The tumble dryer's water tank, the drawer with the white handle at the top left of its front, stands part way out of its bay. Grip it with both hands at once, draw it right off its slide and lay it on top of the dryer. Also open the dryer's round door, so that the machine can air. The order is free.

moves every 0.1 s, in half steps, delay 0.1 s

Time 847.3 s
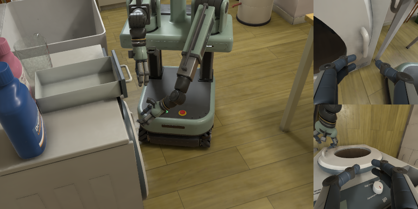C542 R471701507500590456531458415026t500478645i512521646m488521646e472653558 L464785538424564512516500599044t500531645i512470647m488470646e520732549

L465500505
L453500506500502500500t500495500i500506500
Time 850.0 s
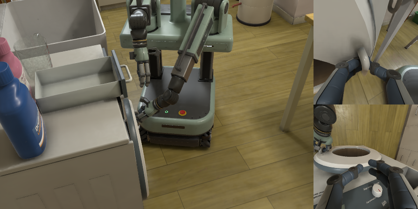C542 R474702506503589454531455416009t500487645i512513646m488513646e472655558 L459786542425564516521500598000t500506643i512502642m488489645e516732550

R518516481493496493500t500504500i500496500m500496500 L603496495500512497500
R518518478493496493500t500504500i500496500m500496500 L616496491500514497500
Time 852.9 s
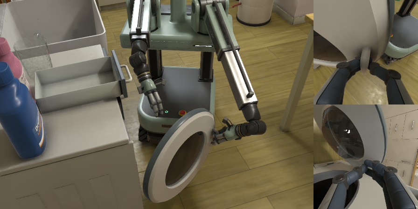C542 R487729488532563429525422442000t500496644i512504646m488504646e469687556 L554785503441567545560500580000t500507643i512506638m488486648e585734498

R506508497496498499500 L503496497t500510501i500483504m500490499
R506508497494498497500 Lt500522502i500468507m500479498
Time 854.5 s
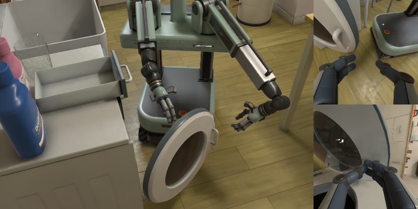C542 R502736484535549420519413455000t500496644i512504646m488504646e480699556 L582777515437573527539500592045t500532645i512469647m488469647e610722520

R532498472t500502500
R533498473500502500500
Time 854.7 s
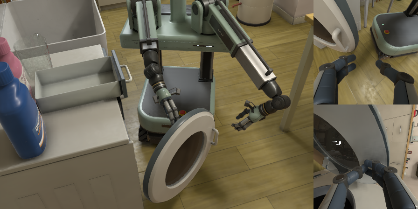C542 R505736482535549420519413455000t500496645i512504646m488504646e482700554 L582777515437573527539500592045t500532645i512469647m488469647e610722520

R536498471
R544498465500502500500t500501499
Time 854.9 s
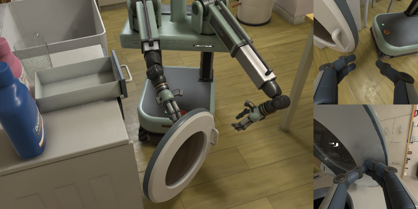C542 R508736479534549420519413455000t500496645i512503646m488504646e485700551 L582777516437573526539500592045t500532645i512469647m488469647e610722520

R548498455500502500500i500499500
R551498446500504500500
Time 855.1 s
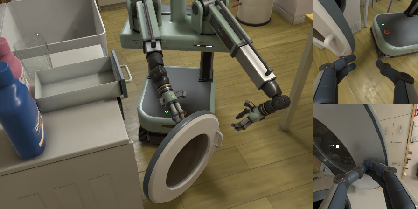C542 R512736476534549420519413455000t500496645i512503646m488504646e488700548 L582777516437573527539500592045t500532645i512469647m488469647e610722520

R555498436t500502499
R554498428500504500500
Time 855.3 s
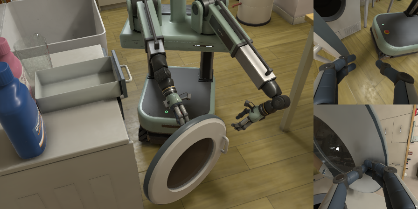C542 R516736471533549420519413454000t500496645i512503646m488504646e493700542 L582777516437573527539500592045t500532645i512469647m488469647e609722520

R553498421499506499500
R550498415
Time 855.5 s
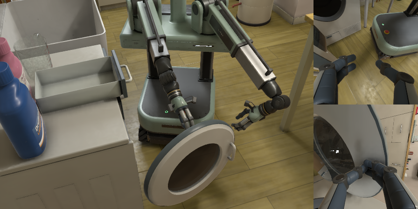C542 R521736464532550419518413454000t500496645i512503646m488504646e497700536 L582777516437573527539500592045t500532645i512469647m488469647e609722520

R544498415500506500500
R537498414500504500500
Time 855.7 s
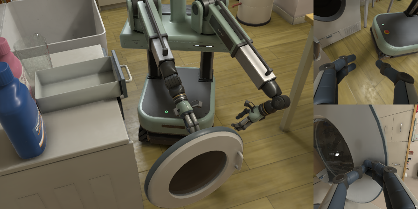C542 R526736457531549418517413454000t500496645i512503646m488504646e502701528 L582777516437573527539500592045t500532645i512469647m488469647e609722520

R529498420500504500500
R520498426500504500500m500499500
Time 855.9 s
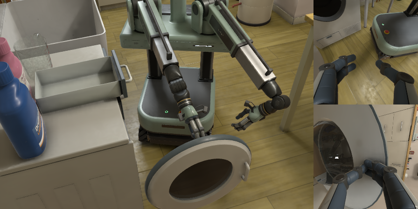C542 R529736449529549418516413453000t500496645i512504646m488503646e505701521 L582777516437573527539500592045t500532645i512469647m488469647e609722520

R516498436500504500500t500501500
R511498444i500499500 L500498500
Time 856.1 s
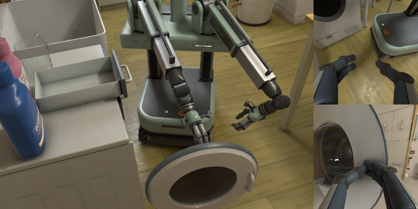C542 R531736443528549418516413453000t500496645i512504646m488503646e507701515 L582777516437573527539500592045t500532645i512469647m488469647e609722520

R509498456
R505498466500502500500i500500499
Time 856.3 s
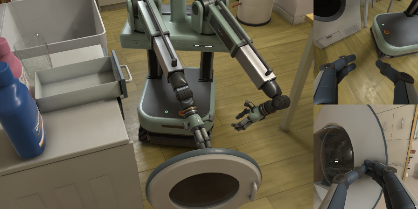C542 R532736438528549418515413453000t500496645i512504646m488503646e508701511 L582777516437573527539500592045t500532645i512469647m488469647e610722520

R502498477i500500499m500499500
R500498489
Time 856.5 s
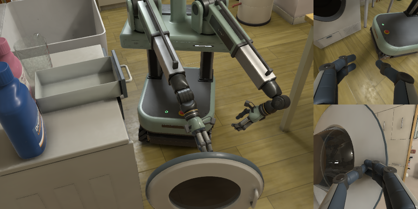C542 R532736435527549417515413453000t500496645i512504646m488504646e509701509 L582777516437573527539500592045t500532645i512469647m488469647e610722520

Rt500501499i500499500
hold
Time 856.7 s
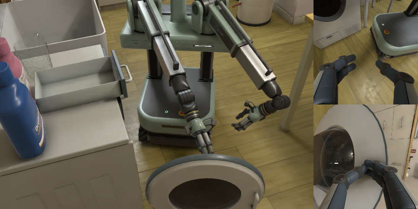C542 R532736434527549417515413453000t500496645i512504646m488504647e509701508 L582777515437573527539500592045t500532645i512469647m488469647e610722520

hold
R499488524t500500499m500500499
R502478551t500495500i500505500m500505500
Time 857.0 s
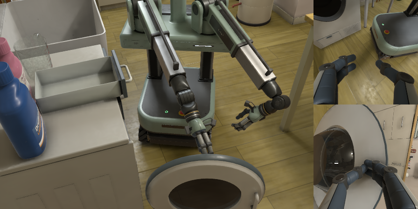C542 R532736434527549417515413453000t500496644i512504646m488504647e509701509 L582777515437573527539500592045t500532645i512469647m488469647e610722520

R502468574t500487501i500512501m500513501
R502466576t500483501i500516500m500516500
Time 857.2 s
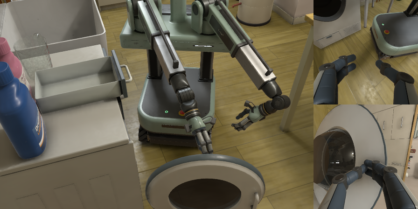C542 R532734439527549417515413453000t500493644i512506646m488506646e509699515 L582777515437573527539500592045t500532645i512469647m488469647e610723520

R501468566i500513500m500513500
R502474554
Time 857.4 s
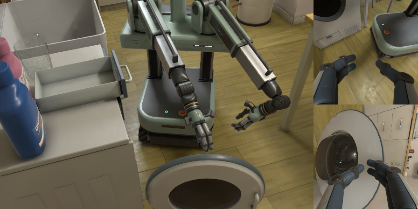C542 R533731446527549417515413453016t500482645i512515646m488516647e509696521 L582777516437573527539500592045t500532645i512469647m488469647e610723520

R501484531t500498500m500503500
hold
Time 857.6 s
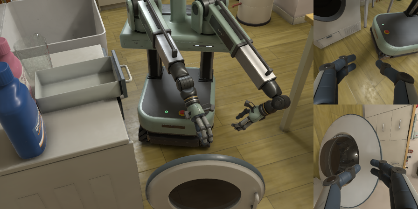C542 R533729451527549417515413453024t500478645i512520646m488520646e509695525 L582777516437573527539500592045t500532645i512469647m488469647e610723520

R500498503
hold
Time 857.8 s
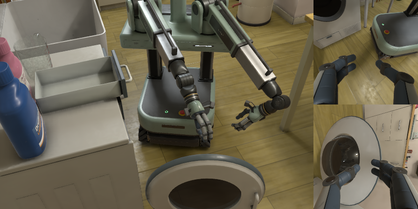C542 R533729451527549417515413453025t500478645i512521646m488520646e509695525 L582777516437573527539500592045t500532645i512469647m488469647e610723520

hold
hold
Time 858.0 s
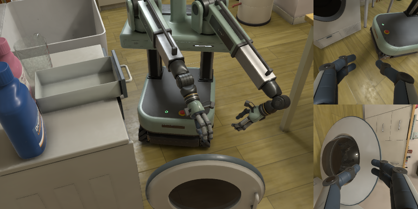C542 R533729451527549417515413453025t500478645i512521646m488520646e509695525 L582777516437573527539500592045t500532645i512469647m488469647e610722520

hold
hold
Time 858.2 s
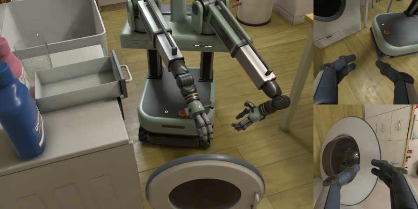C542 R533729451527549417515413453025t500478645i512521646m488520646e509695525 L582777516437573527539500592045t500532645i512469647m488469647e610722520

hold
hold
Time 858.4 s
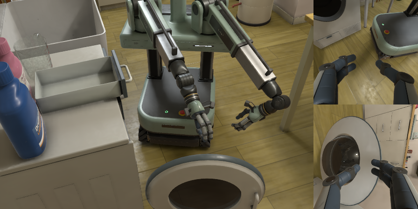C542 R533729451527549417515413453025t500478645i512521646m488520646e509695525 L582777516437573527539500592045t500532645i512469647m488469647e610722520

hold
hold
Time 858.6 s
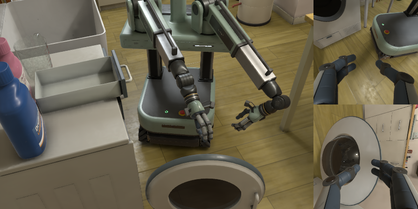C542 R533729451527549417515413453025t500478645i512521646m488520646e509695525 L582777516437573527539500592045t500532645i512469647m488469647e610722520

done
